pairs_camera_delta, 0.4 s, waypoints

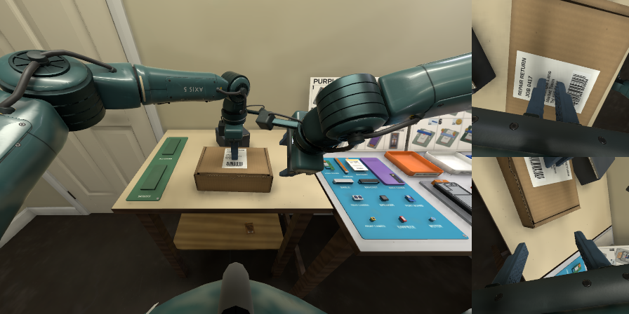R 121 1 389, -7 28 96, 8 -95 29, 71. L -3 -10 515, 1 77 64, -4 64 -76, 15. Base. Head 0 38. Camera 400, 0 -79 -61

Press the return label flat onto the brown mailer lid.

R: position x=+44 y=-11 z=-16 rotation rx=-5.7 ry=-1.7 rz=+1.2 grip=+21 | L: position x=+0 y=+10 z=-3 rotation rx=-0.2 ry=+0.0 rz=-0.1 grip=+1 | base forward=+0 left=+0 turn_left=+0.0
